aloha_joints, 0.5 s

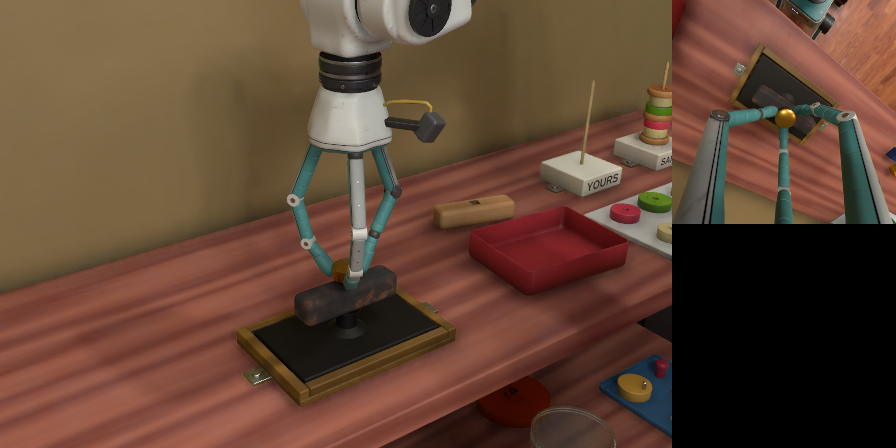R joints 117 13 -99 110 109 -80 1, 485 98 94, 0 1 -100, -3 100 1, 26, tips 0 -17 199, 17 12 199, -17 9 200. Torso joints 291. Camera -106 564 526, 71 -54 -45, -61 -79 0
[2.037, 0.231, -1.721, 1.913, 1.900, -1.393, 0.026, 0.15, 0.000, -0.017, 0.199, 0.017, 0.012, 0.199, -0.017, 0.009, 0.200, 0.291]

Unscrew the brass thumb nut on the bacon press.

[1.934, 0.244, -1.617, 1.913, 1.831, -1.497, -1.175, 0.06, 0.000, -0.009, 0.196, 0.008, 0.002, 0.195, -0.002, 0.002, 0.194, 0.292]
